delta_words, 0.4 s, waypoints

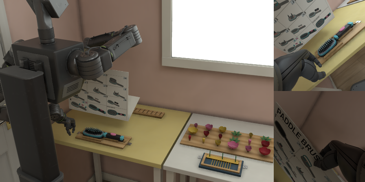R -264 591 1668, 0 100 -1, 26 1 97, 0, tips 13 30 105, 17 41 105, 4 40 101, -11 38 101, -23 41 91. L -395 867 1440, 0 100 0, -41 0 -91, 7, tips 13 -25 104, 13 -54 105, 5 -37 62, -8 -34 55, -18 -33 50. Base. Camera 1758, -1 40 92, 100 4 0

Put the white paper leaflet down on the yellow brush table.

R left 30 down 57 away 13 ccw 1t500518492i500492497m500497498r501498499l500500500 L right 0 tipaway 0 open 1t500500500i499500500r500500499l500500499 B500500500
